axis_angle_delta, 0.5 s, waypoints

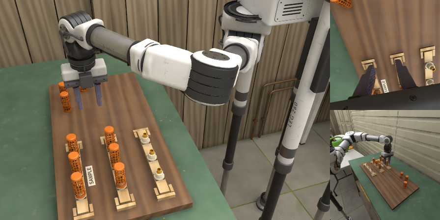R 686 -19 147, 0 0 -100, -100 -1 0, 41. Base. Camera 708 753 702, -24 -75 -62, -95 30 0

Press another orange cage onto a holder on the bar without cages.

position: 6.9 -15.3 -3.2; rotation: -0.43 -0.90 0.00 0.2
base: 0.0 0.0 0.0
